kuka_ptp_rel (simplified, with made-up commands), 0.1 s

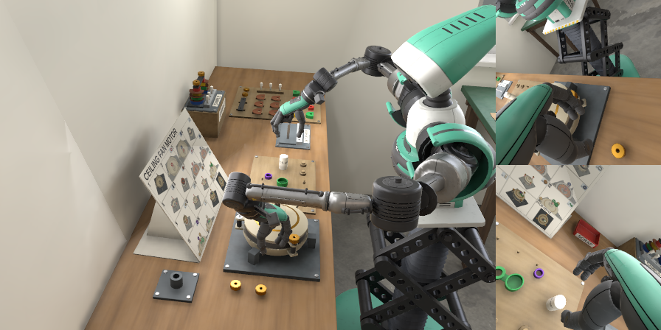R joints 107 76 -93 135 63 -73 62, 448 -215 150, 0 1 -100, 100 1 0, 56, tips 15 11 124, 24 82 125, 7 82 126, -10 40 66, -21 39 60. L joints 115 58 -113 72 132 -104 -121, 468 353 133, 0 1 -100, 71 71 1, 38, tips 15 -20 125, 23 -73 125, 7 -73 125, -10 -40 66, -22 -39 60. Torso joints 231. Base. Camera 456 1283 926, 7 -85 -52, -99 -10 3

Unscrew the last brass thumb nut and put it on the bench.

R: PTP_REL {A1 -0.14, A2 0.01, A3 -0.11, A4 -0.02, A5 -0.16, A6 0.13, A7 0.03}
R: GRIP(56.1)
L: PTP_REL {A1 0.54, A2 -1.65, A3 -0.87, A4 2.46, A5 -2.42, A6 -2.14, A7 -6.65}
L: GRIP(37.9)
SET_torso({t1 0.9})
